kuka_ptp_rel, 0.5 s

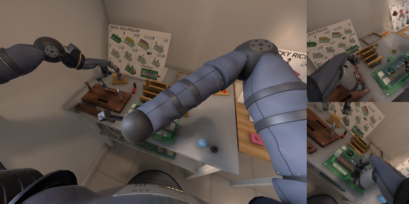R joints 99 -1 -101 126 63 -103 134, 340 58 116, 1 0 -100, 99 -12 1, 19, tips 14 29 124, 24 62 125, 7 63 125, -10 43 56, -22 41 51. L joints 103 75 -101 114 108 -48 17, 484 229 193, -17 -39 -91, -91 42 0, 64, tips 15 -7 124, 24 -86 125, 7 -86 126, -10 -40 66, -22 -39 59. Torso joints 689. Base. Head 6 52. Camera 125 9 542, 61 7 -79, 11 -99 0

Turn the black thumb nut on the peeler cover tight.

R: PTP_REL {A1 0.08, A2 -0.26, A3 0.01, A4 -0.24, A5 0.14, A6 0.03, A7 0.00}
R: GRIP(21.3)
R: SET_thumb({thumb_x -2.9, thumb_y -17.5, thumb_z 4.4})
R: SET_index({index_x 1.6, index_y 10.5, index_z 3.0})
R: SET_middle({middle_x 0.2, middle_y 7.7, middle_z 2.6})
L: PTP_REL {A1 -0.06, A2 0.12, A3 0.02, A4 -0.08, A5 0.17, A6 0.00, A7 -0.26}
L: GRIP(64.6)
